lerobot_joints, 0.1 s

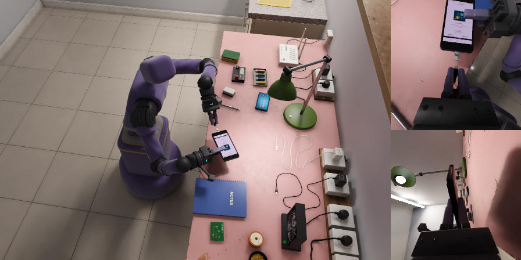R joints 34 26 33 117 81 -72 59, 460 -253 72, 84 54 0, 0 -1 -100, 8. L joints 107 14 -65 106 -106 74 29, 411 -120 82, 34 -64 -69, -88 -47 0, 9. Torso joints 87. Camera 451 -908 1143, -9 57 -82, 99 16 0
{"right_j1.pos": 34.1, "right_j2.pos": 25.7, "right_j3.pos": 33.3, "right_j4.pos": 117.3, "right_j5.pos": 81.2, "right_j6.pos": -71.8, "right_j7.pos": 58.6, "right_grip.pos": 12, "left_j1.pos": 107.0, "left_j2.pos": 13.8, "left_j3.pos": -64.8, "left_j4.pos": 105.6, "left_j5.pos": -106.1, "left_j6.pos": 73.6, "left_j7.pos": 29.1, "left_grip.pos": 13, "t1.pos": 86.9}

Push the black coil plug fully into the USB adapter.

{"right_j1.pos": 34.1, "right_j2.pos": 25.7, "right_j3.pos": 33.3, "right_j4.pos": 117.3, "right_j5.pos": 81.2, "right_j6.pos": -71.7, "right_j7.pos": 58.6, "right_grip.pos": 0, "left_j1.pos": 106.9, "left_j2.pos": 13.7, "left_j3.pos": -64.9, "left_j4.pos": 105.3, "left_j5.pos": -106.2, "left_j6.pos": 73.6, "left_j7.pos": 29.0, "left_grip.pos": 1, "t1.pos": 86.9}
